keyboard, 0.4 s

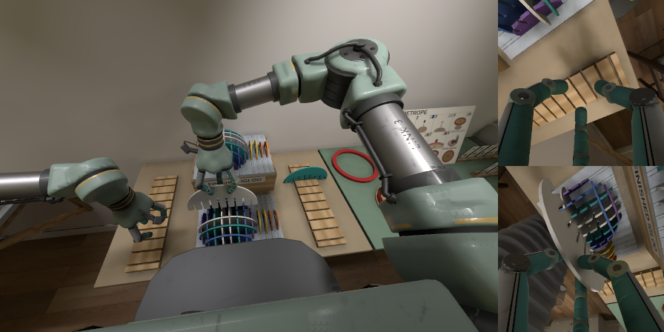R -86 415 279, 2 99 -15, 80 7 60, 26, tips 0 -29 146, 3 2 144, -26 15 147. L -305 513 203, 1 100 0, 11 0 -99, 40, tips 0 28 147, 24 -14 147, -24 -14 147. Base. Camera 684, 0 75 66, 100 0 0

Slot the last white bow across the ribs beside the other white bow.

R> f6 x4
